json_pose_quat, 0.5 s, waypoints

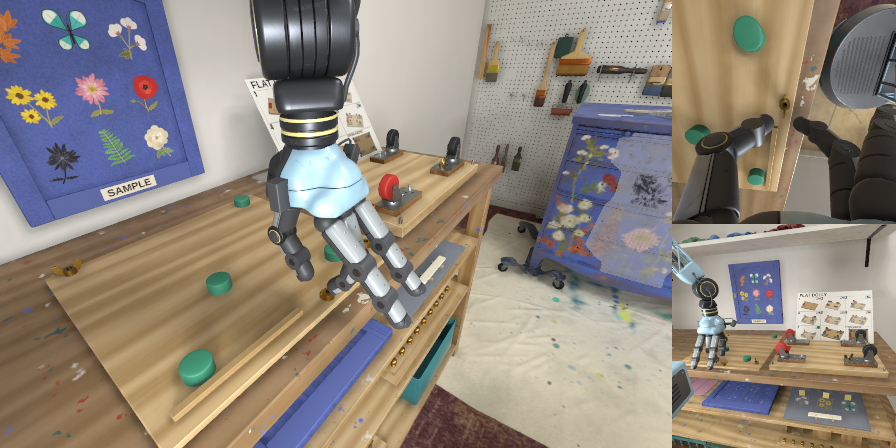R 539 21 61, 0 0 -100, -99 10 0, 25, tips 0 -26 175, 30 120 161, 0 23 178, -30 125 157. Base. Camera 357 304 321, 42 -77 -48, -89 -46 -4
{"arm": {"position": [0.539, 0.021, 0.061], "rotation": [0.001, -0.671, 0.742, -0.002], "gripper": 0.025, "thumb": [0.000, -0.026, 0.175], "index": [0.030, 0.120, 0.161], "middle": [0.000, 0.023, 0.178], "ring": [-0.030, 0.125, 0.157]}, "base": [0.000, 0.000, 0.000]}

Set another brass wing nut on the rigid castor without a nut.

{"arm": {"position": [0.539, 0.020, 0.060], "gripper": 0.026, "index": [0.030, 0.125, 0.157], "ring": [-0.030, 0.124, 0.157]}}
